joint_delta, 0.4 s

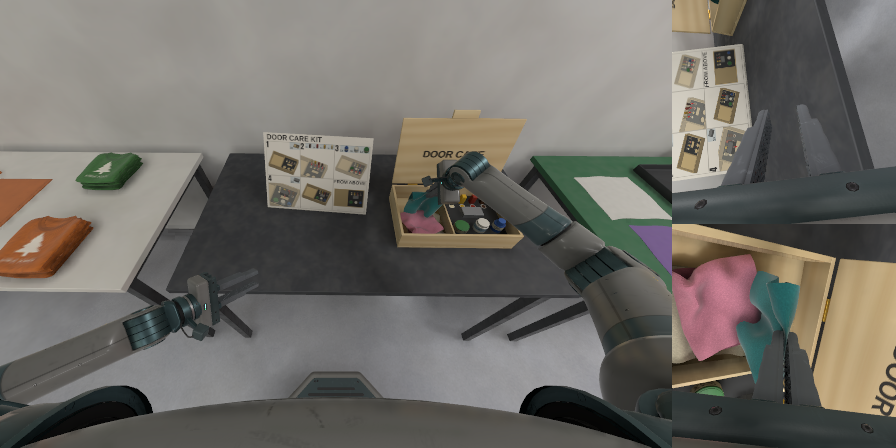R joints 46 43 -50 93 40 -72 129, 746 -339 157, 53 -1 -85, 85 -1 53, 3. L joints -13 66 -36 127 2 -15 150, 435 246 114, 65 -57 -50, -57 7 -82, 31. Torso joints 851. Base. Head 0 52. Camera 130 0 769, 61 0 -79, 0 -100 0

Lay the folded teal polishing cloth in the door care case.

R408536514590389569577501 L501500500500500500500500 B500500500
